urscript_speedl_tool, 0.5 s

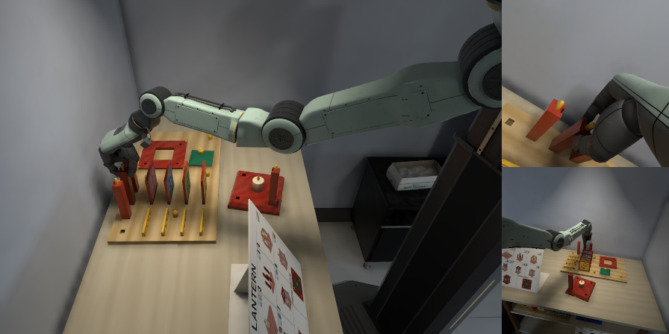R -351 698 764, -2 100 0, -100 -2 2, 8, tips 19 35 148, 21 72 150, 8 53 77, -14 50 68. Base. Camera 846, 2 66 75, 100 -3 0

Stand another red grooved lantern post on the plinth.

speedl(in_tool([-0.001, 0.002, -0.089, 0.00, 0.00, 0.00]), a=5)
rq_move(255)
set_thumb([0.000, 0.000, 0.000])
set_index([0.000, 0.000, 0.000])
set_middle([0.000, 0.000, 0.000])
set_ring([0.000, 0.000, 0.000])
set_base([0.000, 0.000, 0.000])
